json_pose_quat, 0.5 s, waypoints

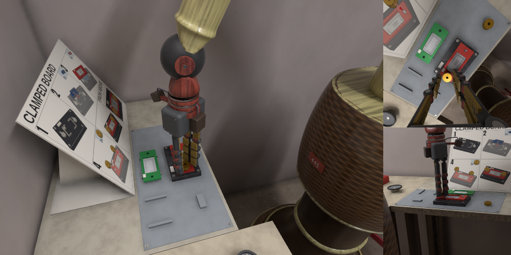R 557 -50 51, 0 0 -100, -76 -65 0, 33. Camera 627 354 492, -16 -76 -63, -98 21 0
{"arm": {"position": [0.557, -0.050, 0.051], "rotation": [0.000, -0.907, 0.420, -0.002], "gripper": 0.033}}

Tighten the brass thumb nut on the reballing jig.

{"arm": {"position": [0.556, -0.049, 0.051], "rotation": [-0.001, -0.983, 0.182, -0.001]}}
